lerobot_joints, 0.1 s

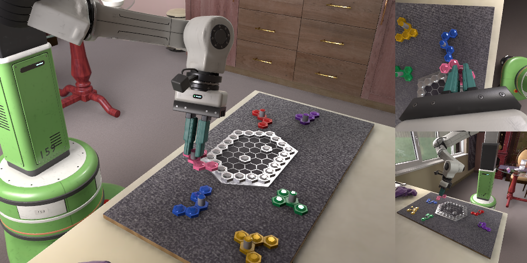R joints 72 69 -127 122 37 -91 -38, 706 -161 80, 9 -38 -92, -97 -23 0, 13. Torso joints 581. Base. Camera 1069 -722 524, -46 72 -52, 84 54 0
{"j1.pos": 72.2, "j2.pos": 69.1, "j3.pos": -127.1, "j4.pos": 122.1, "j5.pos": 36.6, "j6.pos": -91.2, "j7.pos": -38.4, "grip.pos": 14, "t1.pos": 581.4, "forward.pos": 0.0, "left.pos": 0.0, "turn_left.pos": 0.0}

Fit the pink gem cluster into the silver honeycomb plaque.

{"j1.pos": 70.8, "j2.pos": 70.9, "j3.pos": -129.0, "j4.pos": 122.9, "j5.pos": 34.2, "j6.pos": -87.3, "j7.pos": -43.9, "grip.pos": 0, "t1.pos": 581.4, "forward.pos": 0.0, "left.pos": 0.0, "turn_left.pos": 0.0}
